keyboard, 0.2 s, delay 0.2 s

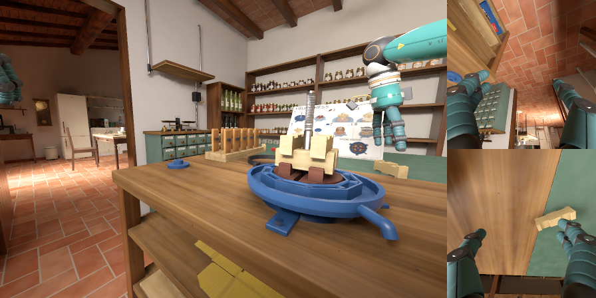R 442 45 432, 15 98 -10, 53 0 85, 120, tips 0 -69 145, 12 67 147, -12 68 147. L -401 -51 249, -16 93 34, -91 -1 -41, 106, tips 0 62 146, 12 -61 146, -12 -60 146. Base. Head -14 8. Camera 149, 0 14 99, 100 0 0

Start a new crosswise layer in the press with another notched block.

R> d23 f10 w16 k1 q6 l3
